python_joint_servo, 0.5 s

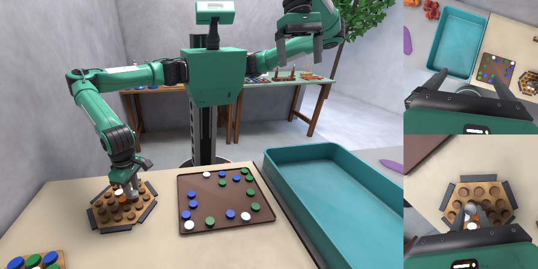R joints 97 68 -110 93 -88 77 -35, 573 -483 831, -1 0 -100, 86 -51 -1, 29. L joints 117 22 -81 86 93 -102 63, 620 58 1230, 39 1 -92, -4 -100 -3, 110. Torso joints 556. Base. Camera 1081 -391 1313, -83 26 -50, 30 95 -1
right.servo_j([1.692, 1.190, -1.919, 1.631, -1.535, 1.335, -0.603])
right.gripper.move(0.029)
left.servo_j([2.044, 0.378, -1.408, 1.505, 1.623, -1.773, 1.094])
left.gripper.move(0.110)
torso.move(0.556)
base.move(0.000, 0.000, 0.000)

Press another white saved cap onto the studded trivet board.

right.servo_j([1.676, 1.180, -1.921, 1.622, -1.538, 1.320, -0.602])
right.gripper.move(0.000)
